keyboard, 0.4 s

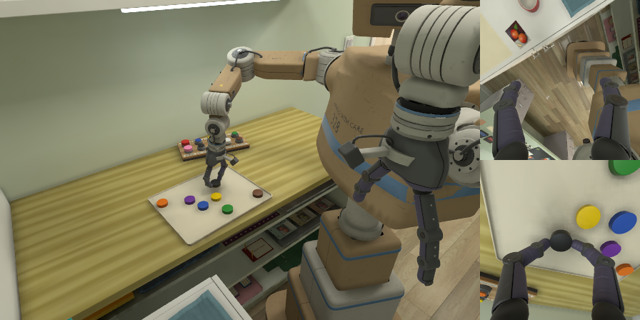R -109 620 871, -11 99 8, -58 0 -81, 32, tips 0 -23 146, 0 26 147. L 193 291 290, 0 100 0, -17 0 98, 126, tips 0 75 146, 0 -74 147. Base. Camera 661, -2 52 85, 100 3 0

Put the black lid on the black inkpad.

R> a19 r42 w63 x16 thumb 0 2 0 index 0 -1 0
